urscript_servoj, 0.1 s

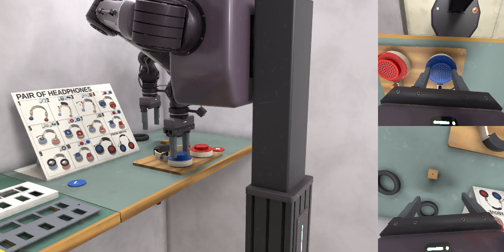R joints 96 41 -114 67 -72 12 102, 581 -335 89, 0 0 -100, -26 96 0, 104. L joints 102 -20 -117 95 -58 8 -158, 291 -139 53, 0 0 -100, 5 100 0, 54. Torso joints 787. Base. Camera -394 803 375, 55 -81 -20, -83 -56 -1
servoj([1.6712, 0.7134, -1.9963, 1.1646, -1.2621, 0.2037, 1.7721]) # right
rq_move(15) # right
servoj([1.7792, -0.3534, -2.0465, 1.6631, -1.0064, 0.1432, -2.7495]) # left
rq_move(131) # left
set_torso([0.787])
set_base([0.000, 0.000, 0.0000])

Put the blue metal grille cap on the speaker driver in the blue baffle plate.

servoj([1.6715, 0.7142, -1.9961, 1.1657, -1.2620, 0.2031, 1.7727]) # right
servoj([1.7802, -0.3519, -2.0465, 1.6651, -1.0064, 0.1439, -2.7494]) # left
rq_move(98) # left
set_base([0.000, 0.000, 0.0001])
